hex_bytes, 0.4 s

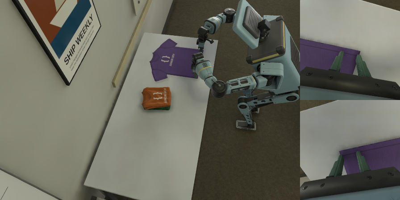R 290 1618 1565, 0 100 0, -26 0 -97, 37. L 217 1618 1295, -1 100 1, -27 1 -96, 37. Base. Camera 1638, -9 83 55, 99 10 0

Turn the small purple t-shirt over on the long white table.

801801819800800800A9D7F680281B800800800AB0800800800
